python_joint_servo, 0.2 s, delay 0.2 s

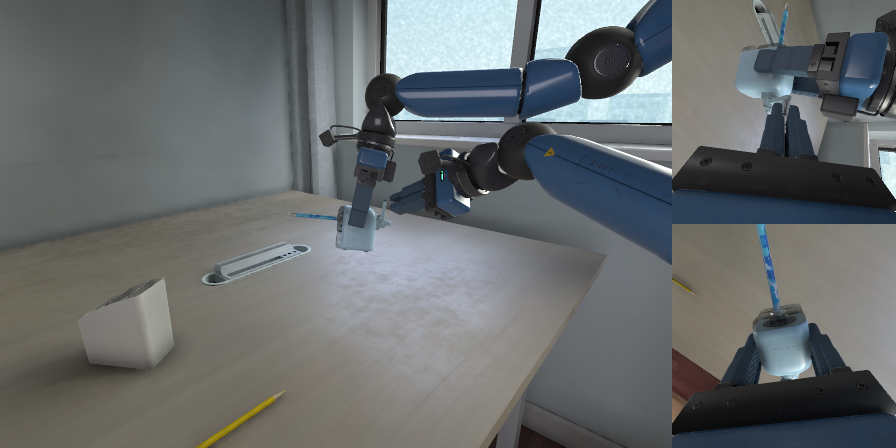R joints -25 48 42 15 -81 162, 641 113 162, 3 30 -95, 67 -71 -20, 56. L joints -26 -4 107 -33 -48 -86, 573 77 195, 89 2 -46, 40 -53 75, 8. Torso joints 712. Camera 195 600 355, 69 -66 -29, -70 -72 -1
right.servo_j([-0.443, 0.840, 0.732, 0.261, -1.413, 2.829])
right.gripper.move(0.056)
left.servo_j([-0.450, -0.073, 1.875, -0.569, -0.845, -1.506])
left.gripper.move(0.008)
torso.move(0.712)

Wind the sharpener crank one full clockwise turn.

right.servo_j([-0.443, 0.837, 0.739, 0.261, -1.414, 2.831])
right.gripper.move(0.047)
left.servo_j([-0.490, 0.027, 1.754, -0.617, -0.848, -1.446])
left.gripper.move(0.000)
